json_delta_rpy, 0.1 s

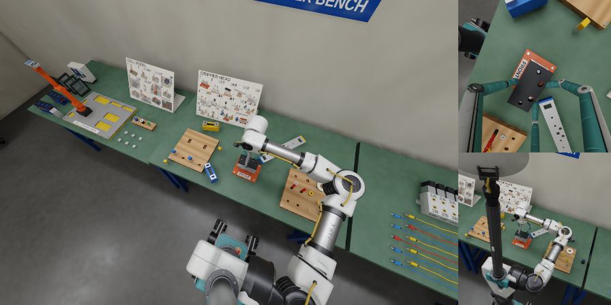R 534 88 122, -1 -1 -100, 100 1 -1, 61, tips 0 -46 200, 28 17 198, -27 17 198. Base. Camera 115 23 972, 43 19 -88, 41 -91 0

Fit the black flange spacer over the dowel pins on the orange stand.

{"arm": {"position": {"x": -0.3, "y": 0.2, "z": -2.5}, "grip": 0.26}}
